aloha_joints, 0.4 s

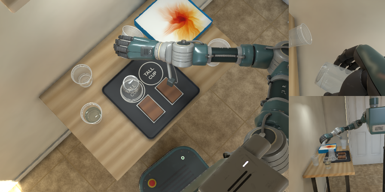R joints 45 59 -62 114 26 -22 6, 586 -113 180, 69 5 -72, 36 84 41, 57, tips 15 10 124, 21 82 126, 4 81 125, -13 80 122, -27 80 109. Torso joints 737. Base. Camera 225 106 1224, 17 -15 -97, -62 -78 1
[0.781, 1.032, -1.084, 1.987, 0.445, -0.379, 0.101, 0.59, 0.015, 0.010, 0.124, 0.021, 0.082, 0.126, 0.004, 0.081, 0.125, -0.013, 0.080, 0.122, -0.027, 0.080, 0.109, 0.737, 0.000, 0.000, 0.000]

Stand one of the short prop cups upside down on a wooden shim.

[0.415, 1.035, -0.759, 2.128, 0.452, -0.324, 0.529, 0.44, 0.015, 0.014, 0.124, 0.021, 0.080, 0.126, 0.004, 0.081, 0.125, -0.012, 0.078, 0.122, -0.027, 0.080, 0.109, 0.737, 0.000, 0.000, 0.000]
